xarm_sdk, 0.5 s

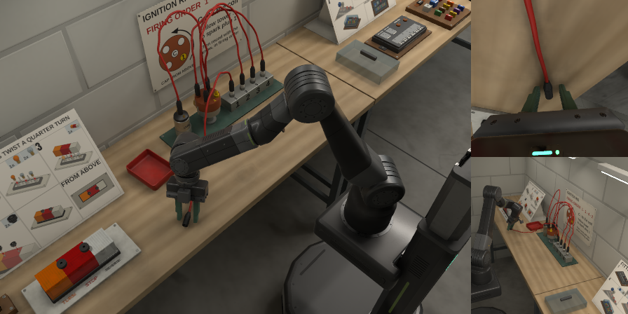R 398 448 17, -21 30 -93, -82 -57 0, 38. Base. Camera -219 813 1118, 47 -43 -77, -70 -72 -3
arm.set_servo_cartesian([398.3, 447.6, 17.4, 179.9, 21.8, -55.2])
arm.set_gripper_position(296)
base.move(0.0, 0.0, 0.0)

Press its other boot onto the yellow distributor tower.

arm.set_servo_cartesian([399.2, 446.7, 20.8, 180.4, 21.7, -54.8])
arm.set_gripper_position(2)
